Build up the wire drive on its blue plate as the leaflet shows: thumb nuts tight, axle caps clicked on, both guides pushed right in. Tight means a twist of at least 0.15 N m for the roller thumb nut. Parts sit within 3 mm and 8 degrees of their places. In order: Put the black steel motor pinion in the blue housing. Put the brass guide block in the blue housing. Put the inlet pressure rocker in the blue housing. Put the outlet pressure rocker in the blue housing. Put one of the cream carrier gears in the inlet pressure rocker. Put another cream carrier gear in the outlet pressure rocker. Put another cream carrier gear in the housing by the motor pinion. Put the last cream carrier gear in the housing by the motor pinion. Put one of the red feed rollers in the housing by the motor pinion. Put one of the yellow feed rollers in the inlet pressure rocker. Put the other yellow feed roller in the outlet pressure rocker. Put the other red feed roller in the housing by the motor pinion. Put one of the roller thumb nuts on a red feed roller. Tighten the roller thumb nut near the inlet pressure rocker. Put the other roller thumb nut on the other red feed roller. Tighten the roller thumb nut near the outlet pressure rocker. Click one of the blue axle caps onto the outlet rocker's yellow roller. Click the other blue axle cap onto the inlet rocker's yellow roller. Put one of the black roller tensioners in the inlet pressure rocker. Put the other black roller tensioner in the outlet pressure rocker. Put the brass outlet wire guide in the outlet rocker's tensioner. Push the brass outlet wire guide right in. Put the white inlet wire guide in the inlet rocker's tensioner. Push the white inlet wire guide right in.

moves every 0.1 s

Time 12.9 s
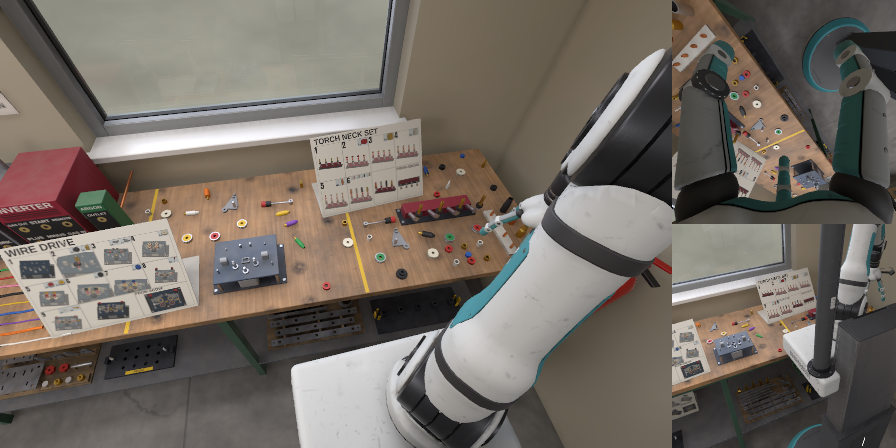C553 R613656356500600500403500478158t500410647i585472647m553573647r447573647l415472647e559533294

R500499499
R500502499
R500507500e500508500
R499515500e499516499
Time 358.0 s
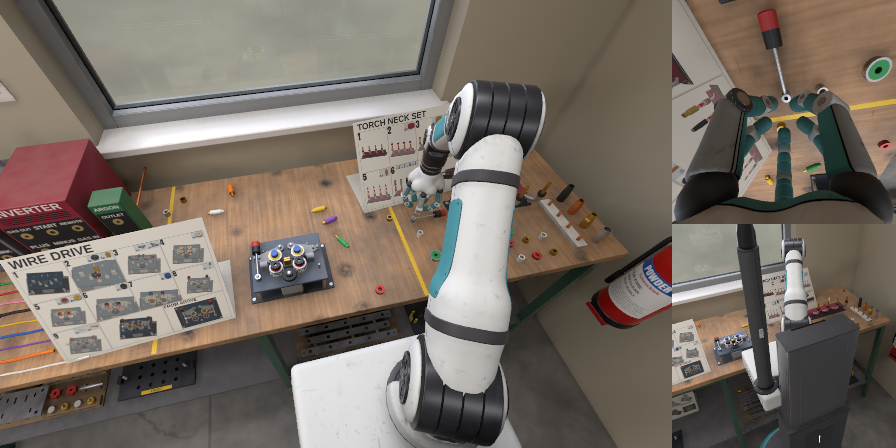C553 R568690416499600499420499439034t500475646i523493647m515520647r486520647l477493647e554563340

R520513505500508499500
R509508502
hold
hold
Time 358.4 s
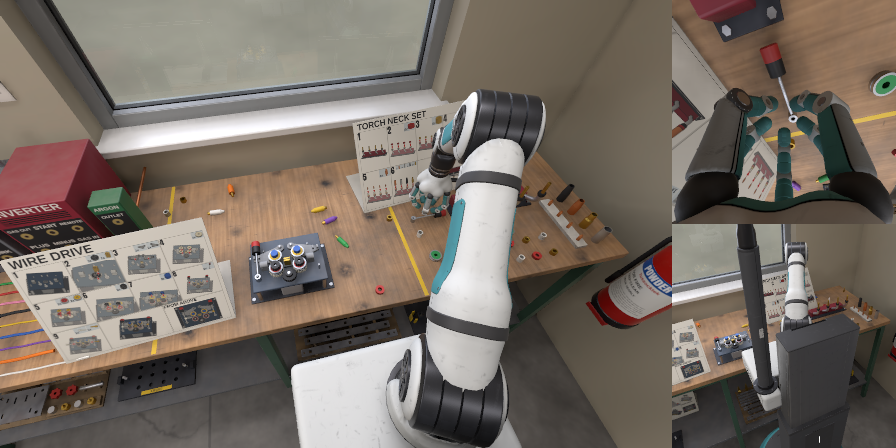C553 R575695419500600499415499447034t500475646i523493647m515520647r486520647l477493647e557567342

hold
hold
R500499500
R500503500
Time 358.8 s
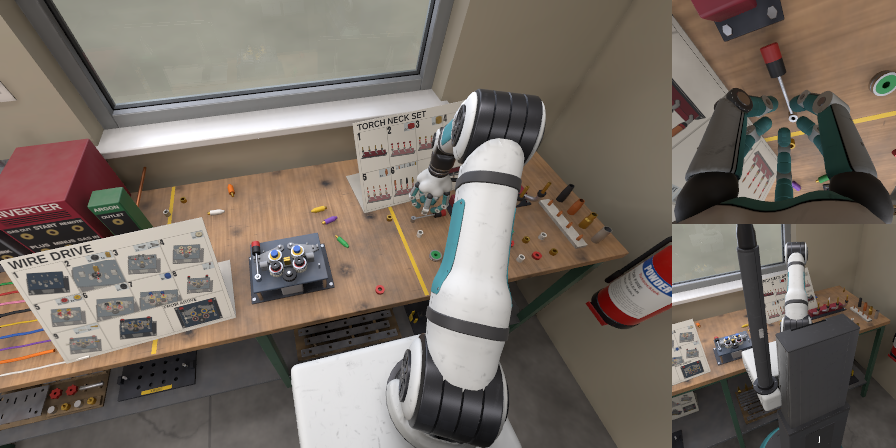C553 R575695419500600500415500447034t500475646i523493647m515520647r486520647l477493647e557567343

R499511499
R499518499501501500500
R499521500
R499520499
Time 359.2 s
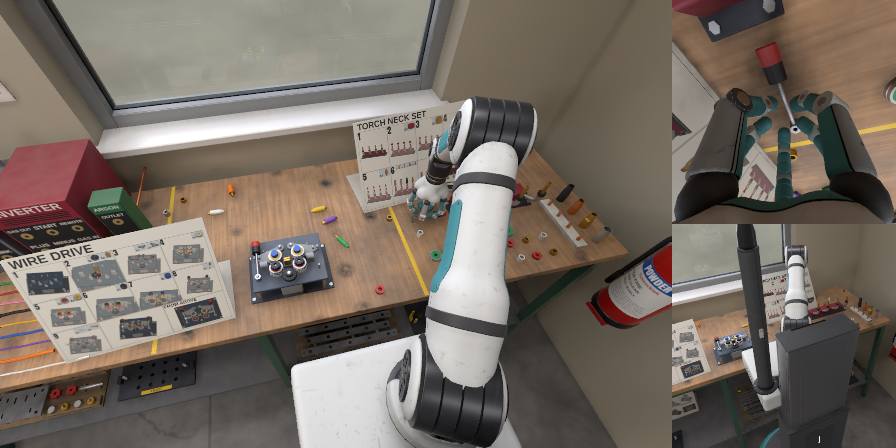C553 R575703419500600500415500448034t500475646i523493647m515520647r486520647l477493647e557571345

R500515499
R500509499
R500503499
hold
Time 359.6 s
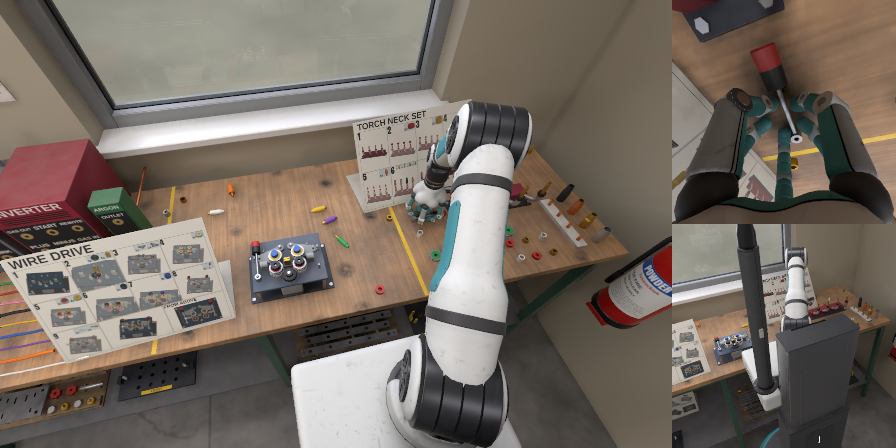C553 R575707419500600500415500448034t500475646i523493647m515520647r486520647l477493647e557574347

Rt500501500i498500500m498499500r501499500l502500500
Rt500504500i495501500m496496500r503496500l505501500
Rt500508501m495493500r505493500
Rt500510501i495502500m497495500r503496500l506502500
Rt500505500i495502500m497495500r503495500l506502500
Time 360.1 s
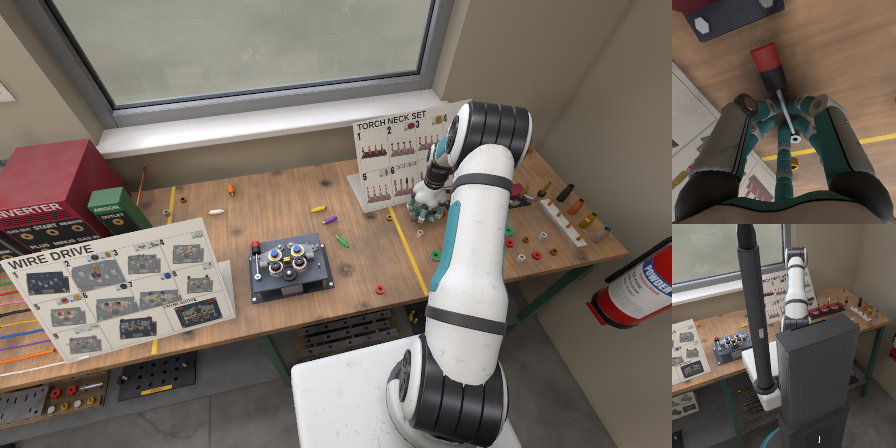C553 R575707419500600500415500448021t500482647i519494647m511515647r489515647l481494647e557574347

Rt500504500i495502500m499498500r503496500l505502500
Rt500503498i495501497m496495497r503496497l504501497
Rt500506496i492502494m494492494r506493494l507502494
Rt500507495i490503493m493491493r506493493l507503494
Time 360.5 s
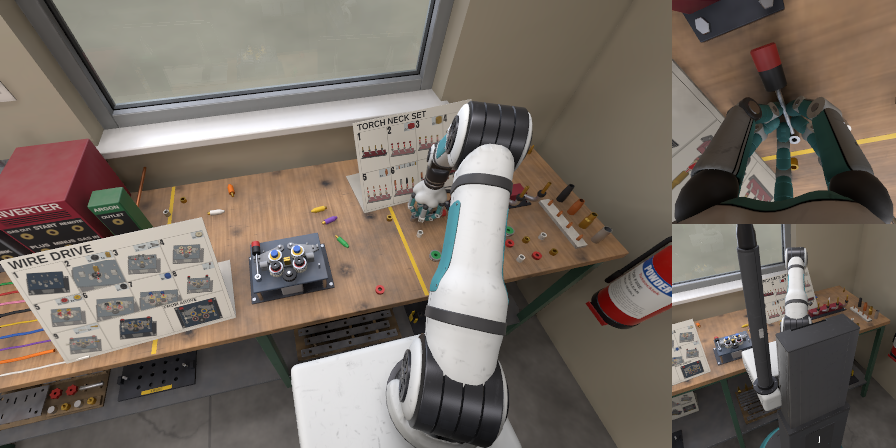C553 R575707419500600500415500448014t500485646i516495646m510513646r491511645l488496644e557574347

Rt500507496m493491494r506494495l506502496
Ri490502495
Rr506495496
R499499499
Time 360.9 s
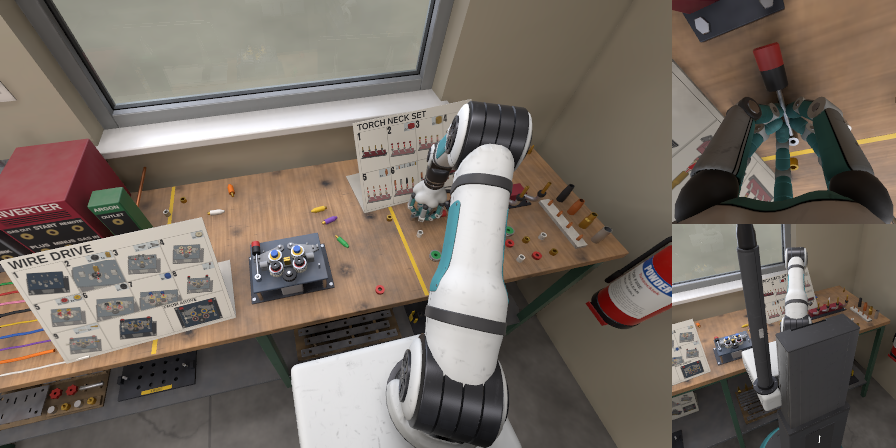C553 R575707419500600500415500448011t500486645i515496645m509511645r491509644l491496642e557574347

R493499498
R487499496
R485498495
R486498495i491502495
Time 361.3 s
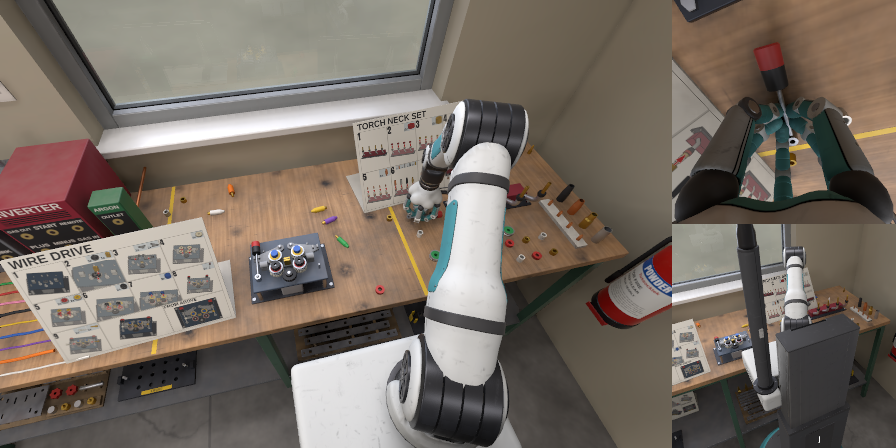C553 R570707418500600500415500448011t500486645i515496645m509511645r490509644l491496642e555572346

R491498497t500502498i495501497m497496497r504499498l499501500
Rt500494500i503498500m502503500r499506501l491498503
Rt500490501i508496501m506508501r495510502l486496504
Rt500490502i508496502m506509502r495511503l487497504
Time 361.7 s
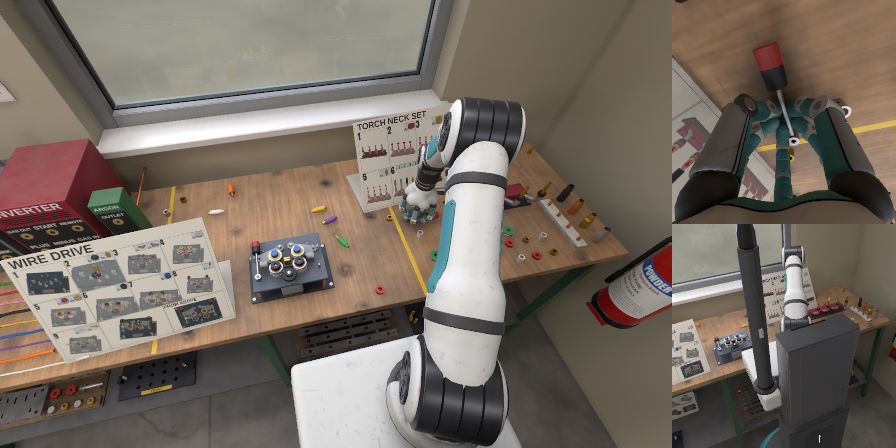C553 R568707417500600500415500448020t500481645i518495645m511514646r489513644l484494644e554571346

Rt500493501i507497501m504507501r496509502l492498502
Rt500497500i503499501m502503500r498504501
Rm500501500r500501500
hold
Rt500501500
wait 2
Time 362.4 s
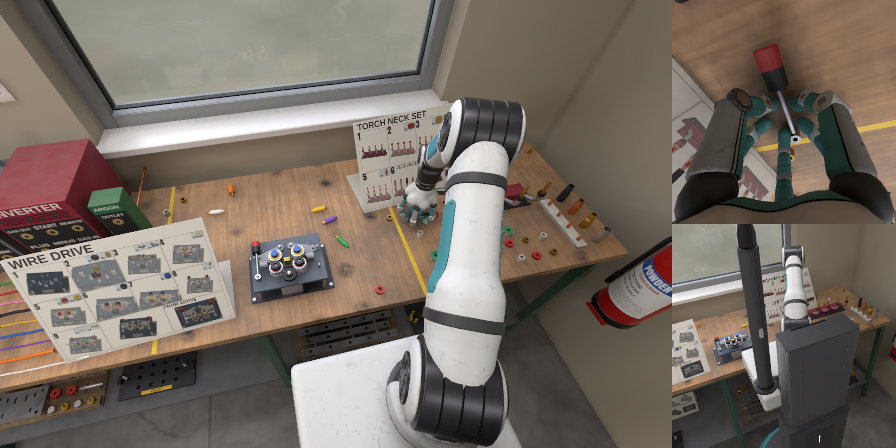C553 R568707417500600500415500448034t500475646i524492647m515521647r485521646l476492646e554572346

hold
hold
R499499499
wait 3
R500487499
